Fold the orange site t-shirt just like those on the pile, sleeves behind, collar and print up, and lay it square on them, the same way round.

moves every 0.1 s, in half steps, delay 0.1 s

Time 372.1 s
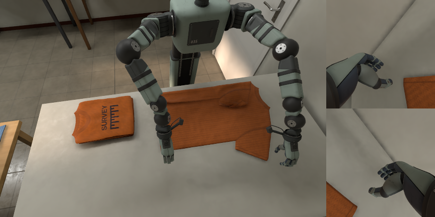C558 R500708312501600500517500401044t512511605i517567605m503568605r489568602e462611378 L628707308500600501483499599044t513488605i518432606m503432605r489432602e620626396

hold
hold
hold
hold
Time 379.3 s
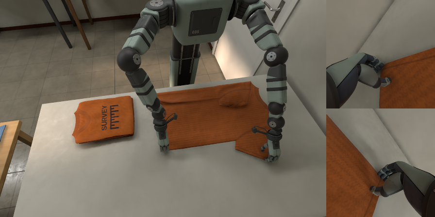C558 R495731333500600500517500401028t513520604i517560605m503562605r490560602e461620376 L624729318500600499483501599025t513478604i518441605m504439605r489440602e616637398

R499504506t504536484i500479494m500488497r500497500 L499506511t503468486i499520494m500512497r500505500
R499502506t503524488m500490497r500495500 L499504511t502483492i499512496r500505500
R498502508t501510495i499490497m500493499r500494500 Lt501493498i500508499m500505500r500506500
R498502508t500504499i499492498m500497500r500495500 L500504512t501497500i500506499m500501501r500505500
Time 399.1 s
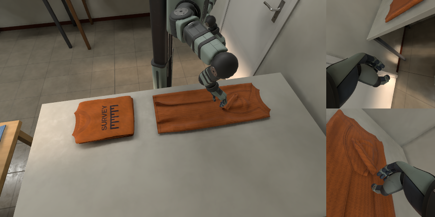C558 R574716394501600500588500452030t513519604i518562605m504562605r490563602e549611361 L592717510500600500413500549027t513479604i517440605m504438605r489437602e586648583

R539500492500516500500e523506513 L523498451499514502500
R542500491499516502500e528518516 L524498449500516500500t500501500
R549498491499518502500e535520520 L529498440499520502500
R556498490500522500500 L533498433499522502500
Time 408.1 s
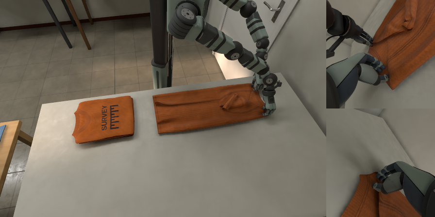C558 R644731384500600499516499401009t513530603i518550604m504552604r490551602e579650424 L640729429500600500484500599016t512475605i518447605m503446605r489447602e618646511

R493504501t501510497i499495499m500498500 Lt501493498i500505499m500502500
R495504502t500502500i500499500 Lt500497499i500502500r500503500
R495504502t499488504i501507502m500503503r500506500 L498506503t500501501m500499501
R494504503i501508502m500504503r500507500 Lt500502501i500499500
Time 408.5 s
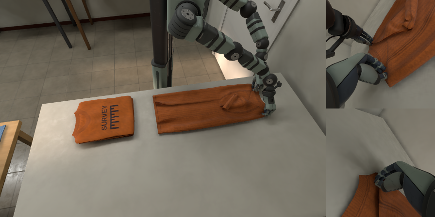C558 R644731384500600499516499401001t513535602i517548604m504550603r490549602e579650423 L640729429500600499484501599007t513469603i518451605m503448604r489452602e618646511

R496498500500500500500i500508502m499505503r500507501 L497498501i499500500r500501500
Rt500493501i500506501m499506503r500502501 Lt500501500i500501500m500500501
R496500500t500494501r500499500 L500500500500500500500i500501500
Rm500506503 Lr500501500
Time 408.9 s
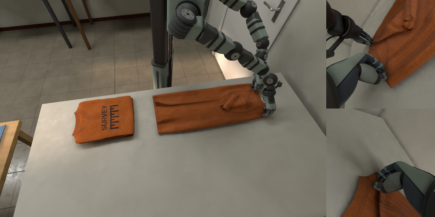C558 R645730384500600499516499401015t513526604i518555606m503551604r490555602e579650424 L640729429500600500484500599008t513470604i518451605m503448605r489453602e618646511

Rm500506503
hold
Ri500498500m500506502 Lt500501500
hold
Rt500502500i500497500m500500501r500498500 Lt500497500i500502500
Rt500506500i500495500m500496501r500495500 L498502499t501484494i499509497m500504498
R493504501i500494500 L498504499t504472486i499516493m500508496
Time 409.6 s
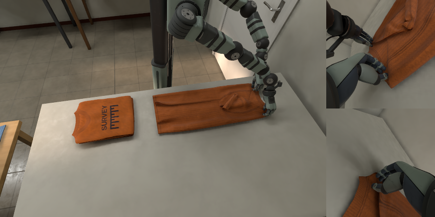C558 R645730384500600499516499401015t513525605i518553606m503552605r490553602e579650424 L640729429500600500484500599006t513469603i518452605m503449605r489454602e618646511

Rt500506500i500494500m500495500r500495500 L497504501t505468480i499519490m501511495r500501500
Rt500506499i500493499m500495500r500495500 L497504501t505475484
Rt500507499i500493499m500495500r500495500 Li499518491r500502500
R496498500500500500500t500507499i500494499m500496500r500495500 L498498499t501512506i500496502m499497503r500502500
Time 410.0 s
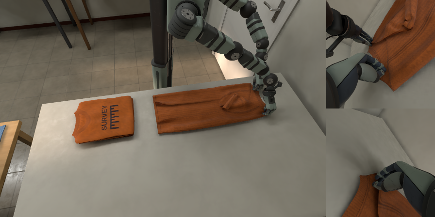C558 R645730384500600498516498401003t513530605i518545605m503546605r490546602e579650423 L640730429500600499484501599000t512456599i518456603m504454602r489454602e618646511

Ri500496500m500496501r500495500 Lt501508506i500500502m499500503r500505500
Rt500505500i500496499m500496500r500495500 L499500502t501505504m499501502r500505500
Rt500506500i500495499m500495500r500496500 Lt501499502i500503501m500503501r500505500
Rt500508499r500497500 Lt501497501i500505500m500504501
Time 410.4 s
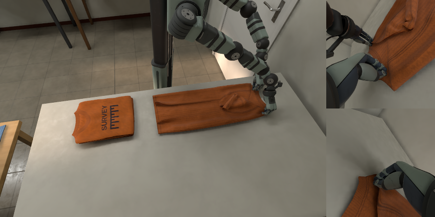C558 R645730383500600498516498401000t512533606i518542605m503542606r489540602e579650423 L640729429500600499484500599000t512463604i518455605m503454605r489459602e618646511

Rt501510497i499496499m501497499 Lt501496500i500506499m500505500
Rt503529488i497486493m501491495 Lm500506499
Rt506542477i496479488m502486493 Lt502489497i499506498m500503499
Rt508542473i496475485m502487493 Lt504474489i498514494m501506497
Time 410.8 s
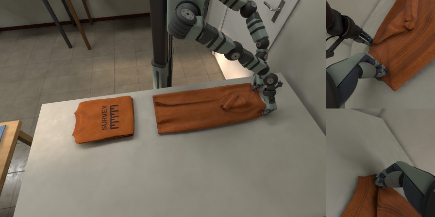C558 R645730384500600498516498401000t511540604i519541605m503538605r489538602e579650423 L640729429500600499484501599000t511463605i519458606m503459605r489461602e618646511

Lt507461477i497522488m501510494
Rt507532477m501493495 Lt509460473i497525486m501511493
Rt508527480
hold
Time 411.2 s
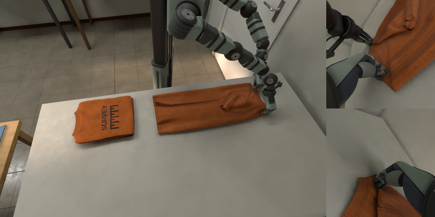C558 R645730384500600498516499401000t511552600i518538604m504532602r489538602e579650423 L640729429500600500484500599000t512456603i518460605m504459605r489462602e618646511

hold
L497502501
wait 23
Ri496479487 Lt508464475
R496494500503500499500t507521485i497482490m500498498r500502500 L497500501t506469480i497519489m500509495r500498500
R496494500503498499500t504502497i499496497m499509502r500507500 L497498501t503489494i499505497m500499499r500493500
R494492499t502481504i500511501m499515503r499517502 L497496501t501512501i500490501m499491501r499487500
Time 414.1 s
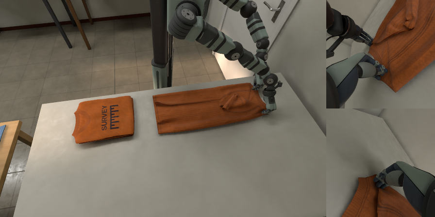C558 R645730384500600500516500401000t511552600i518539605m504532601r489539602e579649423 L640729429500600500484500599000t512457603i518460605m504458605r489461602e618646511

R494492499t501483505i500507501m499508504r500504501 L497494501t501510501i500495501m499500500r500498500
R494490499i500504502m499510505r500500499 L497492501t501511502m499499501r500499500
R493488501t501483506i500506503m499512506r501497499 L497492501i499498500m500499500r501501500
R491486500t501480506i500509502m499514505r500503499 L497490501t501507501i499496500m500495500r500495500
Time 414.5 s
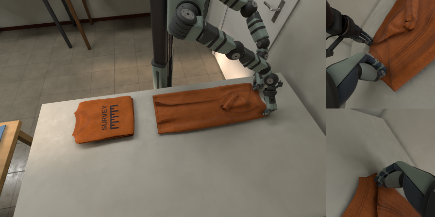C558 R645729384500600500517500401000t512549599i518540604m504534600r489546603e580648423 L640728429500600500484500599000t512465604i518454606m503455605r489455602e618645511

R490486501t501485505i500505501m499511505r500500499e509478496 L495490502t500502500i499499500m500498500r500498500
R490486501t501482506i500509502m499512505r500502500e512472495 L492490502t500504500i500496500m500496500r500496500
R489486503t501484506i500507502m499513506r500500501 L491490504t500502500i500499500m500499500r500499500
R491488504t501480506i501510502m499515506r500504500 L491490504t500505500i500496500m500496500r500496500
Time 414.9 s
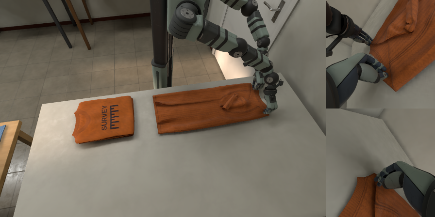C558 R644727384500600500517500401000t512548599i518540603m504534599r489548602e583641422 L639727429500600500484500599006t513470604i517451605m503451605r489451602e619644513

R491490504t500476505i502514503m499519506r500506500 L491492504t500507500i500493500m500493500r500493500
R489492503t500473505i502518504m498523506r500508500 L494494503t500510500i500490500m500490500r500491500
R492494502t499469506i503519505m498522507r500510500 L495496502t500511500i500489500m500489500r500490500
Rt498466506i503521505m498525508r500510500 Lt500512500i500489500m500489500r500489500
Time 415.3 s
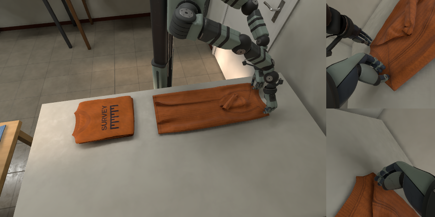C558 R643726385500600500517500401000t512546596i518541602m504537596r489555602e584638421 L638725430500600500484500599023t512478605i517443606m503443605r489443602e619643514

R493498501t498463506i502527506m497529509r500511500 L495500502t500511500i500489500m500489500r500489500
Rt499475502i500518501m500519504r500511500
Ri498510499m501512501
Rt501496501i498504499
